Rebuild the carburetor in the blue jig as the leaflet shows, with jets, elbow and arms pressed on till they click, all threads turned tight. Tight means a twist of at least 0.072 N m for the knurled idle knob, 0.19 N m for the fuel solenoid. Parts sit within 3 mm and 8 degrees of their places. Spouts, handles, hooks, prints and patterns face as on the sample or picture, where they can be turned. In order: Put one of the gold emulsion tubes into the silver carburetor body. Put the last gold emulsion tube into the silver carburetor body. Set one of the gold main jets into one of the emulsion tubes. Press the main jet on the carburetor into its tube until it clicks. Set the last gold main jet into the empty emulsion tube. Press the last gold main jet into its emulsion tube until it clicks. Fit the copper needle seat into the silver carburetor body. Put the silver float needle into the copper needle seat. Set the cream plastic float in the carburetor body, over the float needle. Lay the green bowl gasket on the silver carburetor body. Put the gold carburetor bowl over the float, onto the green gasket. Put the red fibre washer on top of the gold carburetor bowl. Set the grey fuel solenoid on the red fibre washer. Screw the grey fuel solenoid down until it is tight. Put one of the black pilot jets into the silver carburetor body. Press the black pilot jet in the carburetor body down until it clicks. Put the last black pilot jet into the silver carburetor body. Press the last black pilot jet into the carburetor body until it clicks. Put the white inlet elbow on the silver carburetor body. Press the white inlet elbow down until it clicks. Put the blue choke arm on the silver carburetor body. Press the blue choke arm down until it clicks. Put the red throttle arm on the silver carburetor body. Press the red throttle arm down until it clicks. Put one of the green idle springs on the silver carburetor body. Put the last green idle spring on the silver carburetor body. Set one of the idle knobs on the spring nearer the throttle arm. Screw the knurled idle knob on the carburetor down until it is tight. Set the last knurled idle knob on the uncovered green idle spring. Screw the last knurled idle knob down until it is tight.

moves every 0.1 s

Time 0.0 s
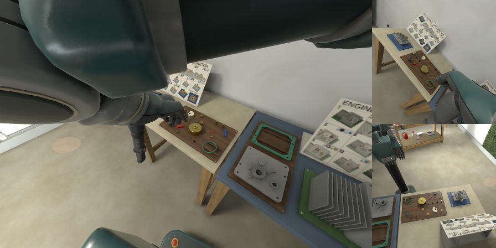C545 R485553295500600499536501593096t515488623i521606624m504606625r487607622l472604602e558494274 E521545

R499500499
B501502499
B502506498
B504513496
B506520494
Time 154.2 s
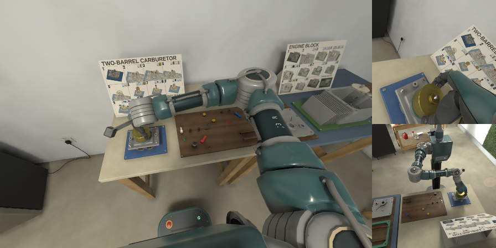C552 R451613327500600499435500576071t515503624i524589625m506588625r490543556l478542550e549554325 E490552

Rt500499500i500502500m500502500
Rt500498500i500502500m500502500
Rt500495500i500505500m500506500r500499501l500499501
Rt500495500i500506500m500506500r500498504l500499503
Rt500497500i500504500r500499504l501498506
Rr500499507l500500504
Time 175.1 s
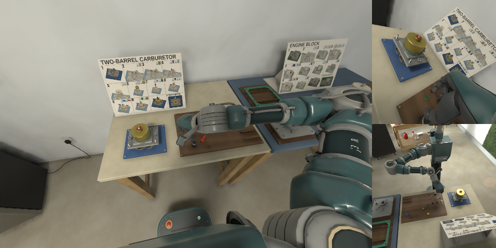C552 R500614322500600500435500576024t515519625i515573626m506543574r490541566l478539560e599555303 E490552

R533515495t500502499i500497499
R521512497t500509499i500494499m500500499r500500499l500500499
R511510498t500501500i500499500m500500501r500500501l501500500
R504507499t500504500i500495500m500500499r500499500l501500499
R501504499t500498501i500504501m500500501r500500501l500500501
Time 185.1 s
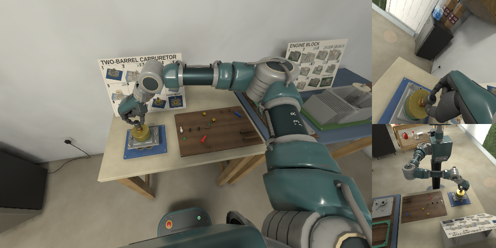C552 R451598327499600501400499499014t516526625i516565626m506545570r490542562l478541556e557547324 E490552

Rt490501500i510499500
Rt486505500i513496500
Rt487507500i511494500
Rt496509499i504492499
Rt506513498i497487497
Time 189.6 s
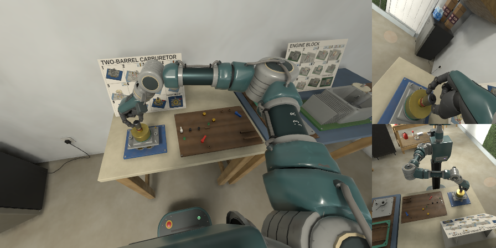C552 R451598328499600500400499499002t502535624i530558625m506545570r490542562l478541556e556547324 E490552

Rt514511498i492486495
Rt514510498
Rt514511497
Rt514513496i493486493
Rt514514495i493485493
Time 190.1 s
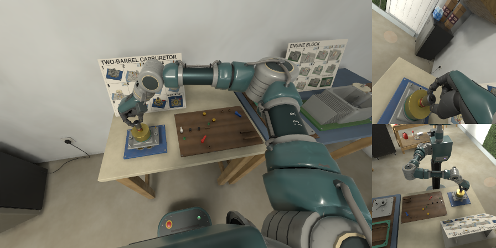C552 R451598328499600500400499499004t506533625i527559626m506545570r490542562l478541556e557547324 E490552

Rt514515494
Rt513517494i496483493
hold
Ri498482494
Rt503499500i496501500
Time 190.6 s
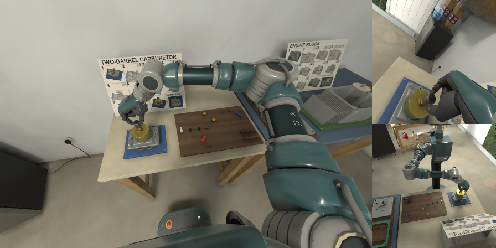C552 R451598328499600500400499499009t515529625i518563626m506545570r490542562l478541556e557547324 E490552

Rt501496500i497504500
Rt501495499i499504499
Rt497497499i503503499
Rt491500500i509500500
Rt486504500i513496500
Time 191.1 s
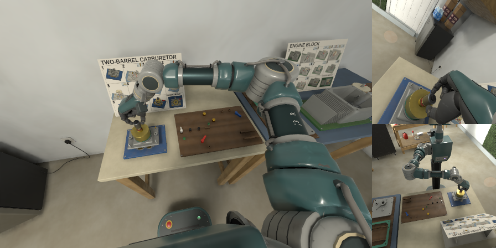C552 R451598328499600500400499499016t512525624i519567625m506545570r490542562l478541556e556547324 E490552

Rt487507500i513493500
Rt494508500i506492500
Rt504512499i498489498
Rt512516498i492484495
Rt512516497i491483494
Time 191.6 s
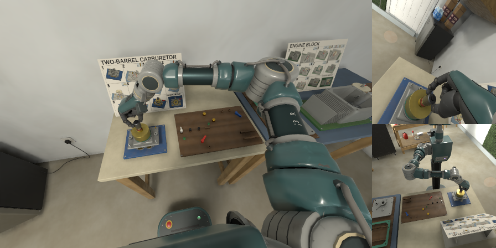C552 R451598328499600500400499499001t503535624i529558625m506545570r490542562l478541556e556547324 E490552

Rt514510498i493487495
Rt514511497i493487494
Rt515512497i493486494
Rt514513496i493485493
Rt514515495
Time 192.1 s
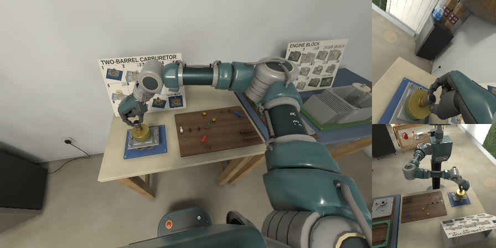C552 R451598328499600500400499499006t507531625i524561626m506545570r490542562l478541556e556547324 E490552

Rt513517494i495484493
Ri496483493
Rt510519493i497482493
hold
Rt502497500i498502500
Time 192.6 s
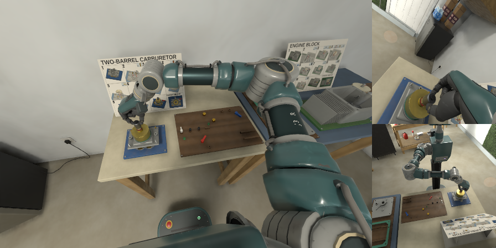C552 R451598328499600500400499499009t516529624i516563625m506545570r490542562l478541556e556547324 E490552

Rt500495500i499505500
Rt498495500i501505500
Rt494498500i507502500
Rt488502500i512498500
Rt486506500i513494500
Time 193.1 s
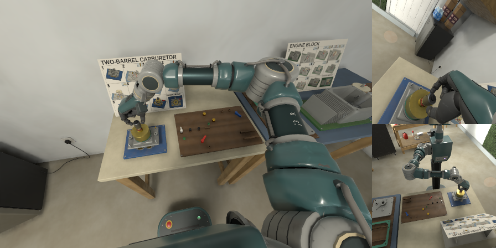C552 R451598328499600500400499499016t512525624i520567626m506545570r490542562l478541556e556547324 E490552

Rt491508499i509493499
Rt500511499i501490498
Rt509515498i494486496
Rt512517497i491483494
Rt514510499i493486496
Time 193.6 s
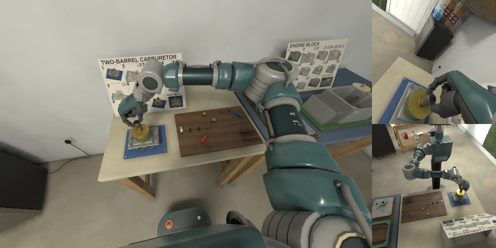C552 R451598328499600500400499499001t503535624i528558625m506545570r490542562l478541556e556547324 E490552

Rt514510498
Rt514512497i494486494
Rt514513496i493485493
Rt514514495i493485493
Rt513516494i494484493
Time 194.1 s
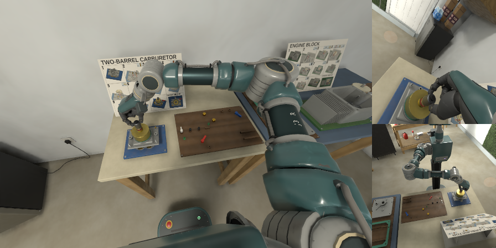C552 R451598328499600500400499499007t509531625i524561626m506545570r490542562l478541556e556547324 E490552

Ri495483493
Rt511519493
hold
Rt502499500i498501500
Rt500496500i499504500
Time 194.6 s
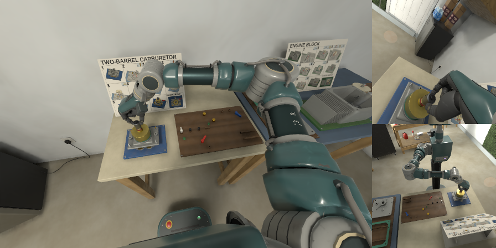C552 R451598328499600500400499499010t516529624i516563626m506545570r490542562l478541556e556547324 E490552

Rt499496500i499505500
Rt496497499i504503499
R499500499t490501500i510500500
Rt486505500i514495500
Rt487507500i512493500
